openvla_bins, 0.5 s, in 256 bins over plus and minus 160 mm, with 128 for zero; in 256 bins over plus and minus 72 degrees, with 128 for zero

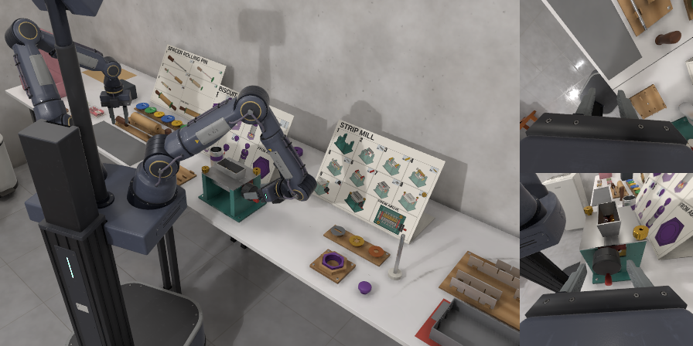R -15 63 1715, -68 8 73, 67 -35 65, 74. L -557 -211 1978, 1 82 57, 99 -7 9, 40. Base. Camera 1148, 0 -82 -57

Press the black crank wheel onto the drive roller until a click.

160 105 79 128 128 128 172 128 128 128 128 128 128 94 128 128 128
